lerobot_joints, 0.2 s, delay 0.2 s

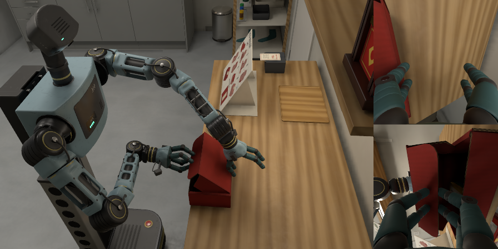R joints 38 20 -96 110 -45 -94 -85, 447 -6 130, 99 -2 -15, -15 1 -99, 12, tips 19 -19 128, 19 9 128, -19 9 129, -19 -19 129. L joints 88 -3 -116 48 81 -52 -120, 660 1 106, 48 -1 -88, 88 -2 48, 102, tips 19 60 131, 19 -57 132, -19 -57 131, -19 60 131. Torso joints 749. Base. Camera 606 -806 1033, -15 74 -66, 99 13 -8
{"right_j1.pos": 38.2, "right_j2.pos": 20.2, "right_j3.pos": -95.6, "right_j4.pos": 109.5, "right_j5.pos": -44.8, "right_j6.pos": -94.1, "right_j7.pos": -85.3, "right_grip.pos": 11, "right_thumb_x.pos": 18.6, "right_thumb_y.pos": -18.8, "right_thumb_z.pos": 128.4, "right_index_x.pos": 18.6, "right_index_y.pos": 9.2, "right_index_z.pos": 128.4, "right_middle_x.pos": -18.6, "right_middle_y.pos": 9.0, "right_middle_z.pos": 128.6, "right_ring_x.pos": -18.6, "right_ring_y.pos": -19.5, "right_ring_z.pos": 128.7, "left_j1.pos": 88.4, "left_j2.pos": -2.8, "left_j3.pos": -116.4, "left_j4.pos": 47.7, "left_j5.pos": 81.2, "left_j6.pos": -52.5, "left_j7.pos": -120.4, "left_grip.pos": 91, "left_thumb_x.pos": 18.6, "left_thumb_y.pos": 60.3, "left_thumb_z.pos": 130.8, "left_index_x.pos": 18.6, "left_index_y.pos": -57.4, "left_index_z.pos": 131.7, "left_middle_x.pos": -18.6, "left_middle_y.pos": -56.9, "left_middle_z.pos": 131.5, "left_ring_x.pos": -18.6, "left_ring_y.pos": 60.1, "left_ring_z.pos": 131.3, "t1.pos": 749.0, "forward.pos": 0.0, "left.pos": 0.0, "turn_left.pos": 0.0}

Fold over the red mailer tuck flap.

{"right_j1.pos": 39.0, "right_j2.pos": 20.8, "right_j3.pos": -85.5, "right_j4.pos": 116.9, "right_j5.pos": -19.7, "right_j6.pos": -95.1, "right_j7.pos": -95.8, "right_grip.pos": 8, "right_thumb_x.pos": 18.6, "right_thumb_y.pos": -19.1, "right_thumb_z.pos": 129.6, "right_index_x.pos": 18.6, "right_index_y.pos": 8.3, "right_index_z.pos": 128.0, "right_middle_x.pos": -18.6, "right_middle_y.pos": 8.2, "right_middle_z.pos": 128.3, "right_ring_x.pos": -18.6, "right_ring_y.pos": -14.3, "right_ring_z.pos": 128.9, "left_j1.pos": 91.6, "left_j2.pos": -0.2, "left_j3.pos": -114.4, "left_j4.pos": 53.4, "left_j5.pos": 83.7, "left_j6.pos": -56.9, "left_j7.pos": -120.4, "left_grip.pos": 96, "left_thumb_x.pos": 18.7, "left_thumb_y.pos": 60.2, "left_thumb_z.pos": 130.8, "left_index_x.pos": 18.6, "left_index_y.pos": -64.2, "left_index_z.pos": 130.0, "left_middle_x.pos": -18.6, "left_middle_y.pos": -65.0, "left_middle_z.pos": 129.6, "left_ring_x.pos": -18.6, "left_ring_y.pos": 60.1, "left_ring_z.pos": 130.6, "t1.pos": 748.8, "forward.pos": 0.2, "left.pos": -0.1, "turn_left.pos": 0.0}
